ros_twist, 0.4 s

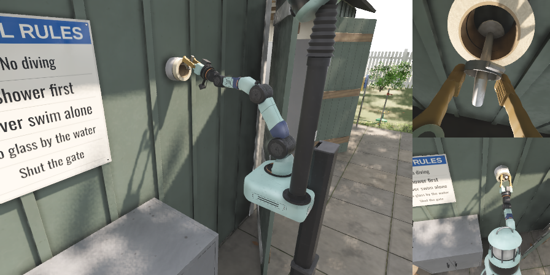R 579 -50 1633, 93 -13 35, 7 98 16, 46. Camera -244 852 1700, 58 -73 -36, -78 -62 0

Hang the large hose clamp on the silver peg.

twist: {linear: {x: 0.024, y: -0.002, z: -0.027}, angular: {x: 0.14, y: -0.47, z: -0.05}}
gripper: {position: 0.036}
